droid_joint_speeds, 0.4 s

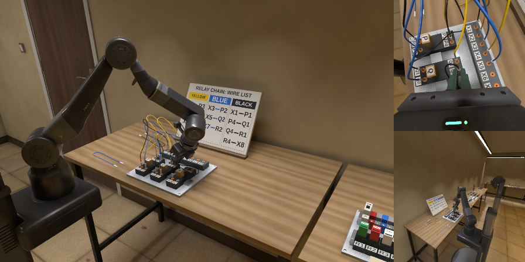R joints 39 53 76 31 72 -134, 471 -260 58, 10 55 -83, 98 -17 0, 6. Torso joints 473. Base. Camera -372 -1022 677, 73 56 -39, 59 -80 -5

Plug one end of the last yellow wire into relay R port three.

[0.00, 0.00, 0.00, 0.00, 0.00, 0.00, 0.82, 0.000, 0.000, 0.000, 0.000]
